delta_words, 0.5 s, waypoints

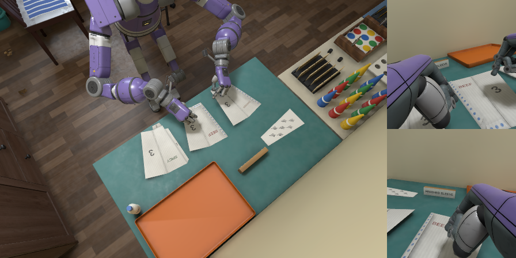R 11 942 424, 59 80 3, 47 -31 -83, 0, tips 21 44 80, 17 48 124, 6 44 74, -10 40 66. L 103 942 527, -32 81 -48, -44 32 84, 0, tips 21 -44 80, 17 -47 124, 6 -43 75, -10 -40 66. Base. Camera 1021, 1 93 36, 100 -1 0

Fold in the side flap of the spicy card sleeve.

R down 1 tipaway 0t501500501i500500500m500500501r500500500 L right 1 up 1 ccw 1 tipleft 1t500500500i500499500m500500500r500500500 B500498500
